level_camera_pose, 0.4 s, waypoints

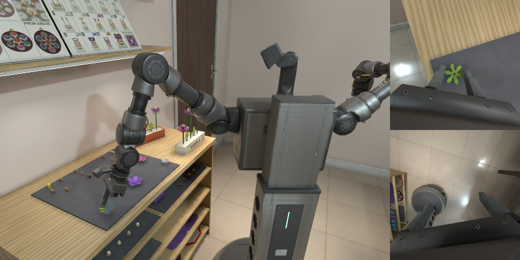R 883 470 1297, 0 100 0, 100 0 1, 110. L -318 604 728, -39 89 -24, -53 -1 85, 45. Base. Camera 654, 0 38 92, 100 -1 0
R721617574500600500600500501110 L421651432461589476447499585045 B500500500

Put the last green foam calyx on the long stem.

R721617574500600500600500500110 L415645455459590488465497594042
